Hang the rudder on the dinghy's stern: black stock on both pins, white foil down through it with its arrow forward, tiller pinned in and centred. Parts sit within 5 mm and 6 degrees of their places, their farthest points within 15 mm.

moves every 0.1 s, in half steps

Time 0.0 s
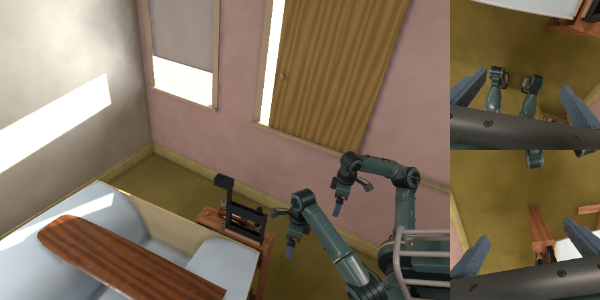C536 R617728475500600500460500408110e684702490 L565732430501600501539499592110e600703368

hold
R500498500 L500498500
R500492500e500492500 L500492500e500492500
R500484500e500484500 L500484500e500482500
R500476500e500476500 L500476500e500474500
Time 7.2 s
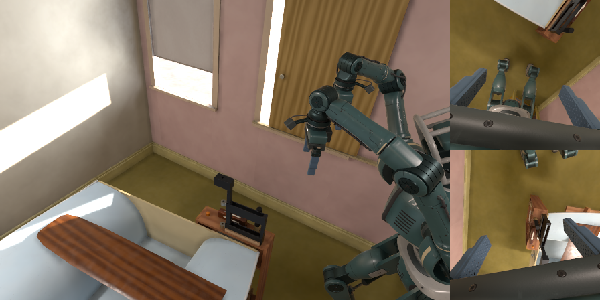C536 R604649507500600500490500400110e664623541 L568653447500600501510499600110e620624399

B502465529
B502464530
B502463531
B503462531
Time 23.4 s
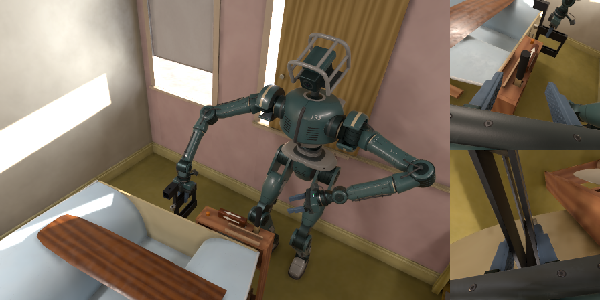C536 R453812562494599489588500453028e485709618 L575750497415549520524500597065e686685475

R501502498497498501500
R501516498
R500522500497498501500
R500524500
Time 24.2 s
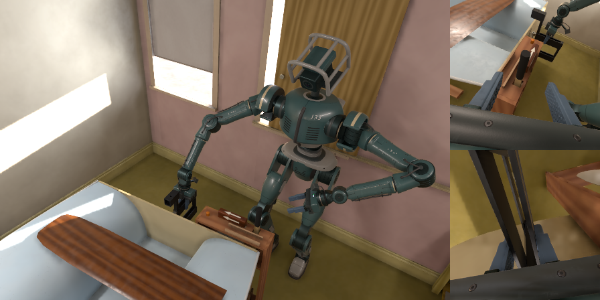C536 R453825562495599488589499454028e489718612 L575750497415549520524500597065e686685475

R500532500
R500528500
R500512500
hold
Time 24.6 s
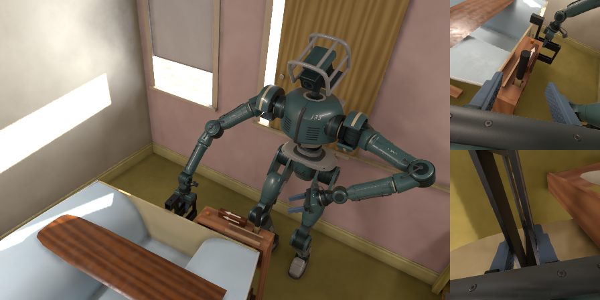C536 R453833562495599488589500454028e492725608 L576750497415549520524500597065e686685475

hold
hold
R499502497498498499512
hold
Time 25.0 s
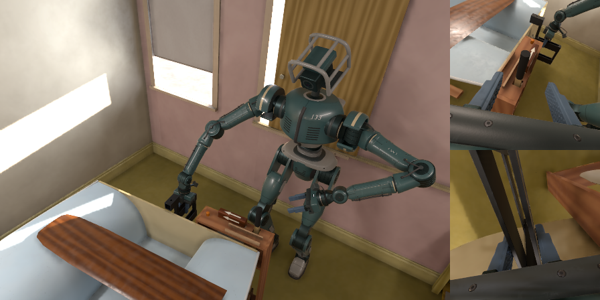C536 R453832561495599488589499454032e493725607 L576750497415549520524500597065e686685475

R504502502500500500500
hold
R503488504500500500530e489484508
R504466506e477462524
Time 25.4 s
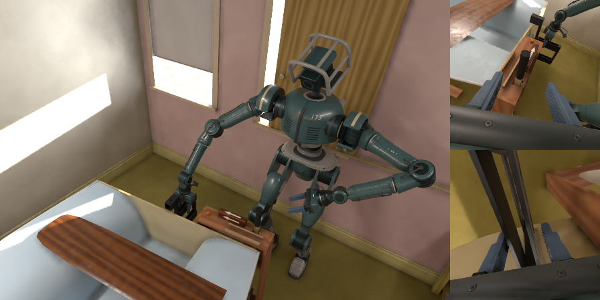C536 R453831561495599488589499454054e492724608 L576750497415549520524500597065e686685475

R503438508
R508412511
R522404506501510498500
R541416498501522498500
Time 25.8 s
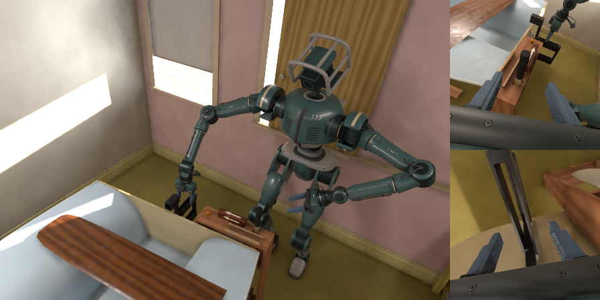C536 R455814563494599488588499452070e485710619 L576750497415549520524500597065e686685475

R554430489502532496500
R561438485502536496500
R562442481502538496500
R562444481502538496500e496474509
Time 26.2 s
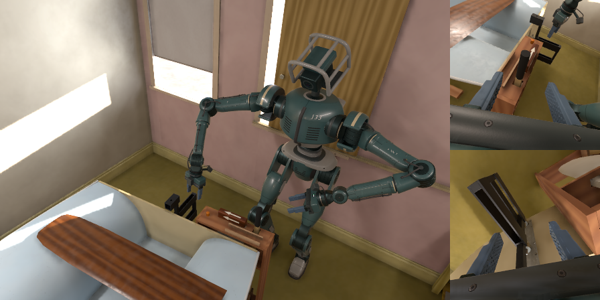C536 R470798560493599491570498429070e484702626 L576750497415549520524500597065e686685475

R561448480500538496500
R560454478500538496500
R558458472502538496469
R556464467502536496500
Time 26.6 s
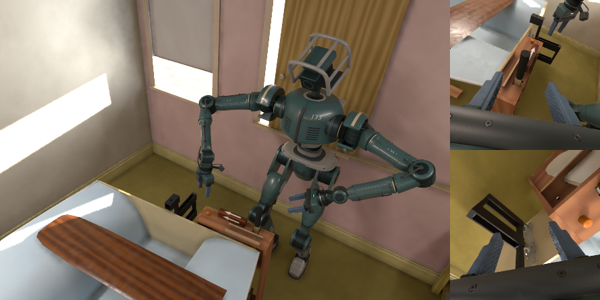C536 R481789555493600493550498413070e483699626 L576750497415549520524500597065e686685475

R553470464502536496500
R551476463502538496500
R549482459500538496500
R549486455500538496500e498504448
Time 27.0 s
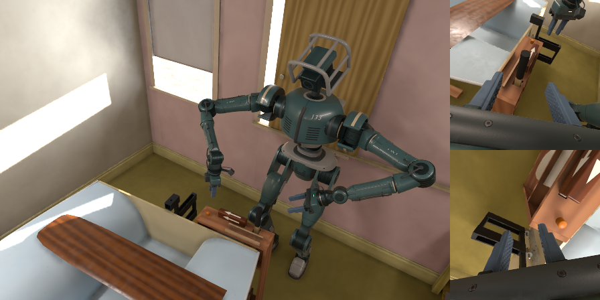C536 R494783546494600496520497402039e483700618 L576750497415549520524500597065e686685475

R548490452501538498500
R544492450501536498500
R544494450502536496500
R544494450500538496500
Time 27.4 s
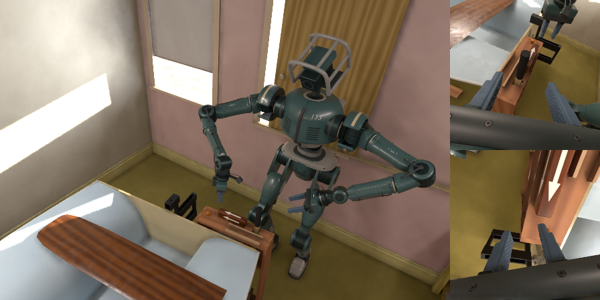C536 R504781535495600499492498400039e483702605 L576750497415549520524500597065e686685475

R544494450499538497500
R546494451501536498500
R547494449501536498500e516510443
R545496448499536497500e519508443
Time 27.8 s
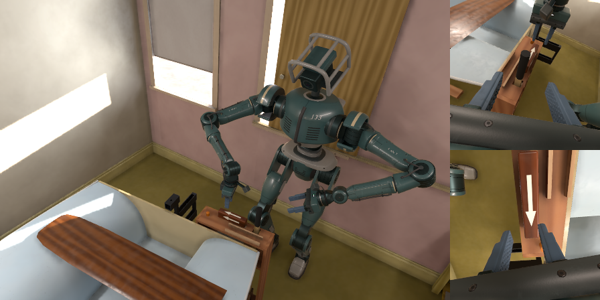C536 R514780524497600500465499406039e487705593 L576750497415549520524500597065e686685475

R535510459501530498500
R520532476501518498500
R509534491
R504518497498502499500
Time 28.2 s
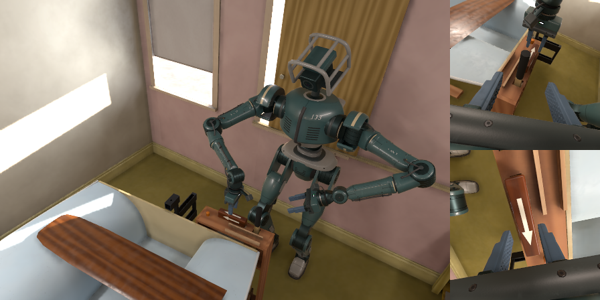C536 R518786520498600501454500411039e490709586 L576750497415549520524500597065e686685475

hold
hold
hold
R499518502
R499538502502500501500
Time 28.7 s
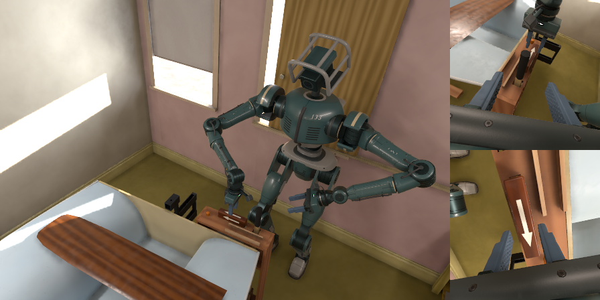C536 R518786519498600500454499411039e491710586 L576750497415549520524500597065e686685475

R500550500
R498550499
R500546500
R500536500e508512493
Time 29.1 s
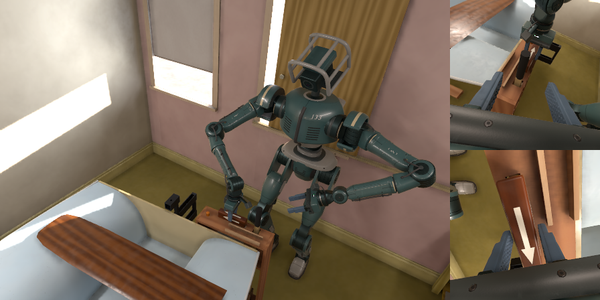C536 R518798519498600501454500411039e493715585 L576750497415549520524500597065e686685475

R500522500
hold
hold
R500500500500500500461
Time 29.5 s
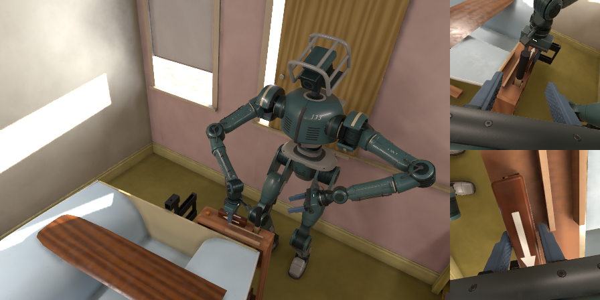C536 R518800519498600501454500411039e494716584 L576750497415549520524500597065e686685475

hold
R501500498
hold
hold
hold
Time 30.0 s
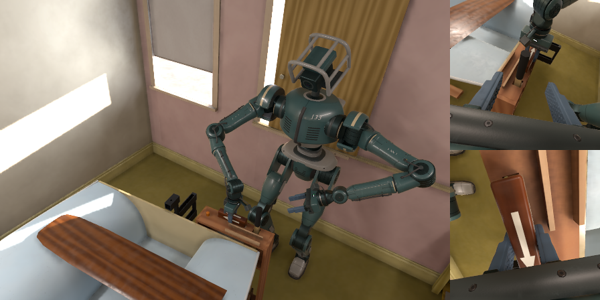C536 R518801519498600501454500411030e494716584 L576750497415549520524500597065e686685475

R500480500
R500456500
R499424497
R501406498
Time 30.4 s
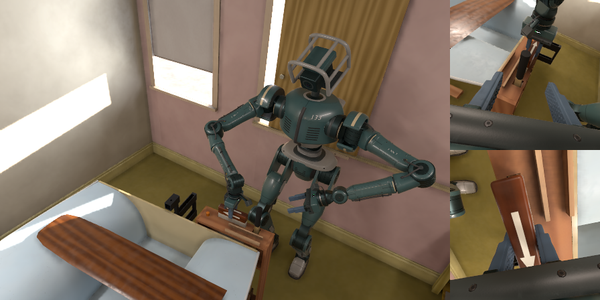C536 R518793519498600502454501411030e492713585 L576750497415549520524500597065e686685475

R501388498e478448509
R500384500e479442506
R500384500e482448509
R500388500e486450506
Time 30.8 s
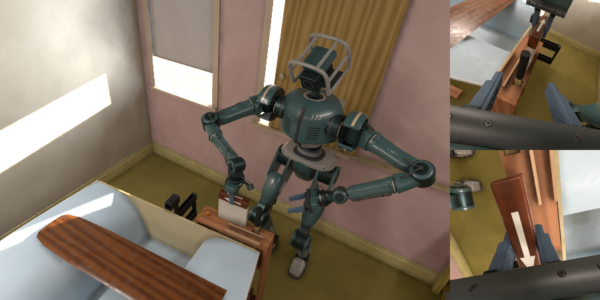C536 R518769520498600502454501411030e488702587 L576750497415549520524500597065e686685475

R501386498e488450506
R501388498e491452505
R500388500e494446499
R500388500
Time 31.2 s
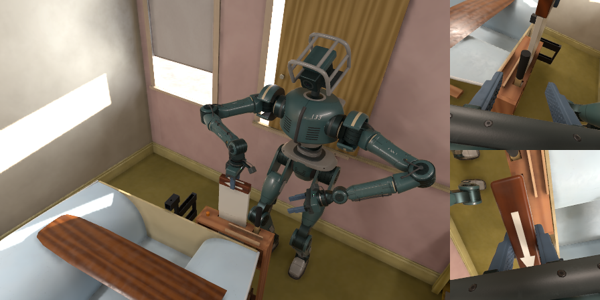C536 R518743519498600502454501411030e486691587 L576750497415549520524500597065e686685475

R500386500
R502386501
R500388500e503442499
R500388500e507424499
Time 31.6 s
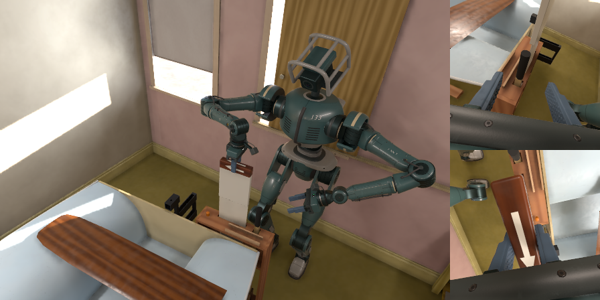C536 R517718520498600502454501411030e486680586 L576750497415549520524500597065e686685475

R503388499e513404504
R503386499e520396510
R500384500e526402510
R500384500e531410510
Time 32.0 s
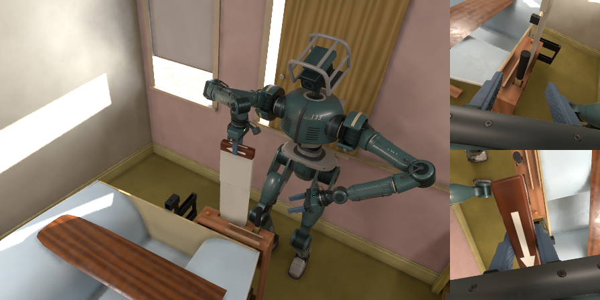C536 R518698520498600502453501411030e490659587 L576750497415549520524500597065e686685475

R500386500e539410512
R500388500e541418511
R502398501e543430508
R498410504497498501500e541438511
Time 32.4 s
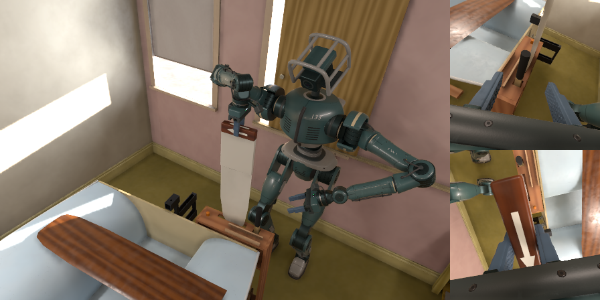C536 R518675520498600503453501412030e499642588 L576750497415549520524500597065e686685475

R489426517497492501500e530452526
R479442539498484504500e513466542
R466468561498474504500e493484561
R460490574499466502500e478504574
